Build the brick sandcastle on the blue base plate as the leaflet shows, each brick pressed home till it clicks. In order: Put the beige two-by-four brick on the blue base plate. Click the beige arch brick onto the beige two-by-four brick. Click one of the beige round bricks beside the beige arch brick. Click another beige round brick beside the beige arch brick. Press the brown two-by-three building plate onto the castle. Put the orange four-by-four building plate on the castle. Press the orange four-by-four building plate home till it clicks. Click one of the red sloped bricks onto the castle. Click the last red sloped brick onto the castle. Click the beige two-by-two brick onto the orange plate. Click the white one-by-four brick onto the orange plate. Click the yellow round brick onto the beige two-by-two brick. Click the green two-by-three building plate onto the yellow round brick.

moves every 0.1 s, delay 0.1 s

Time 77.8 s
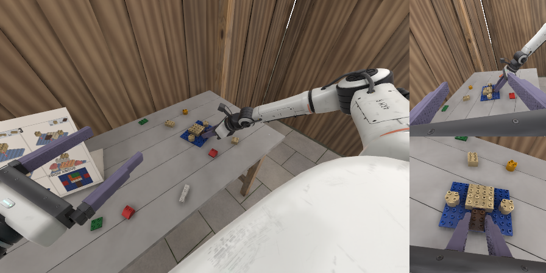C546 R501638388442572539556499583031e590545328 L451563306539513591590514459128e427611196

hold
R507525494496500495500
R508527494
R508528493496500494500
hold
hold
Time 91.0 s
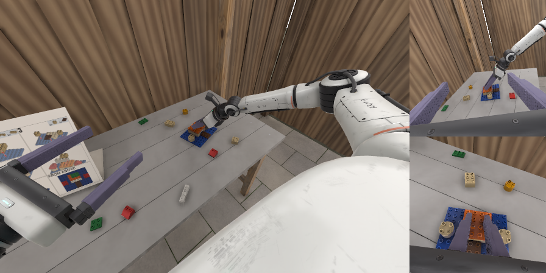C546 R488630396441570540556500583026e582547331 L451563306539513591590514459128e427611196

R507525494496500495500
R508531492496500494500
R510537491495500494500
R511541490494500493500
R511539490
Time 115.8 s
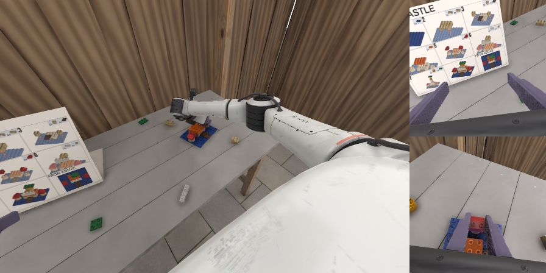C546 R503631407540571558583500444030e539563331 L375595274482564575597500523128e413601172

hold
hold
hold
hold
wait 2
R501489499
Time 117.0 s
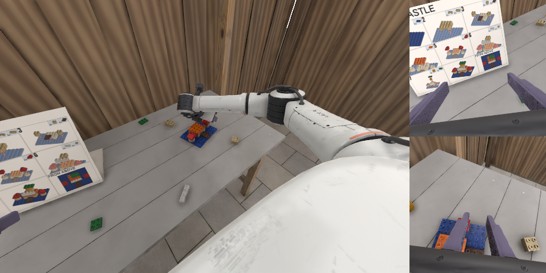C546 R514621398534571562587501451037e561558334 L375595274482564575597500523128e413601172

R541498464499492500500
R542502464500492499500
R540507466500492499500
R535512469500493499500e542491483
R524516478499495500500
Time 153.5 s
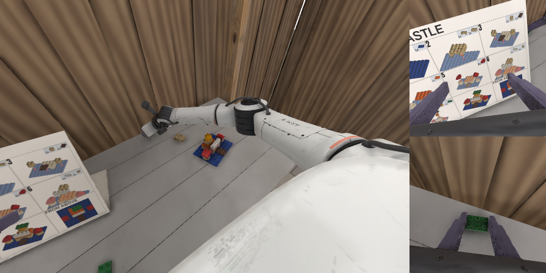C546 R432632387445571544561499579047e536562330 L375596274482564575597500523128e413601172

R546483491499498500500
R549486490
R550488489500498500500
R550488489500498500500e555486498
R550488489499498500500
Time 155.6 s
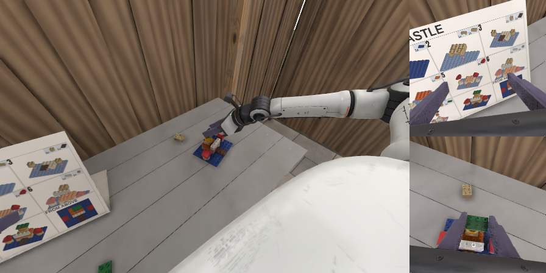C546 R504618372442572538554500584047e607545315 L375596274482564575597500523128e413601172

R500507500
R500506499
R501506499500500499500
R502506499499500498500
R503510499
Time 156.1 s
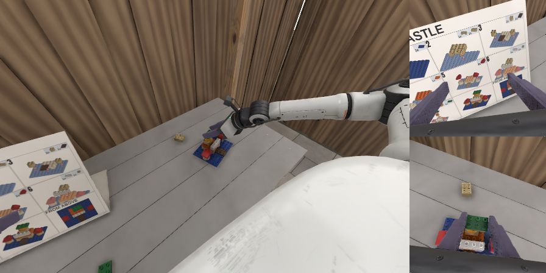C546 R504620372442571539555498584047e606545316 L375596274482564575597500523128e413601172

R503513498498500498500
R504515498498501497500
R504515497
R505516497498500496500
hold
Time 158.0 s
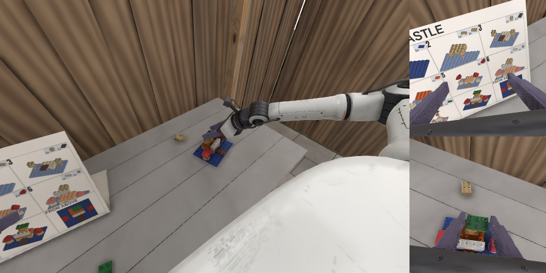C546 R504621372442571540555498583053e607545315 L375596274482564575597500523128e413601172

R512468492
R523463486
R529462481
R531464479500500500517
R532464478e527489459
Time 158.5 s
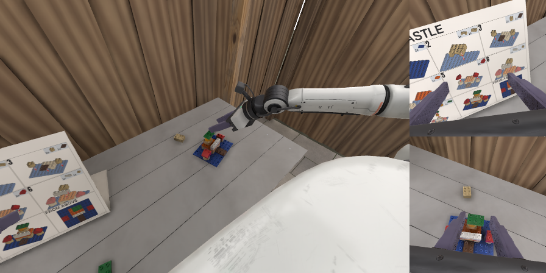C546 R514602365442571540555498583053e619537301 L375596274482564575597500523128e413601172

R532464478
R532468479
R530474480
R521487486
R512500492
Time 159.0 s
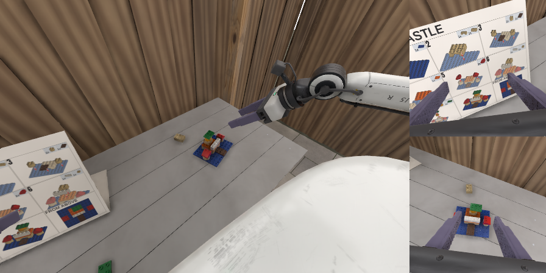C546 R531585354442571540556498583070e628533279 L375596274482564575597500523128e413601172

R505504497
hold
hold
hold
hold
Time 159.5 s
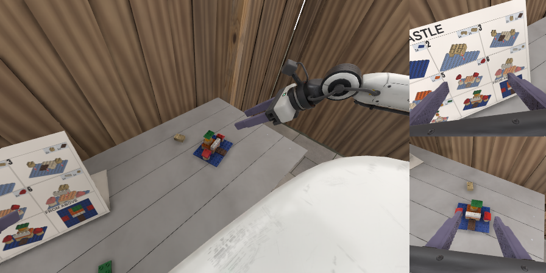C546 R533586353442571540555498583070e629533277 L375596274482564575597500523128e413601172

hold
hold
hold
hold
hold
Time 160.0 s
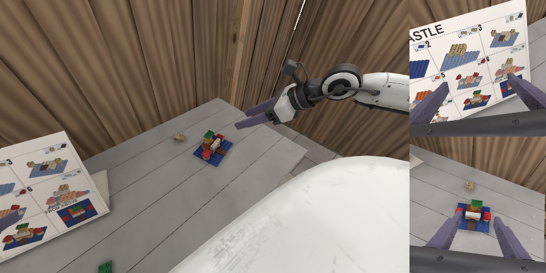C546 R533586353442571540555498583070e629533277 L375596274482564575597500523128e413601172

done
